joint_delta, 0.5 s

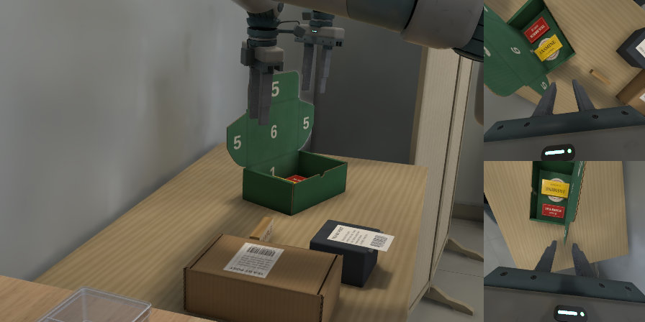R joints 105 31 -112 88 -74 72 -39, 674 -172 254, 0 9 -100, 100 1 0, 40. L joints 105 34 -111 107 -83 72 -47, 594 155 239, 4 -3 -100, -90 44 -5, 41. Torso joints 766. Base. Camera -282 1215 573, 63 -72 -31, -75 -66 3

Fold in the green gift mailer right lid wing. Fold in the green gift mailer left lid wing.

R501500500501500500500500 L492461507331578510598500 B500500500
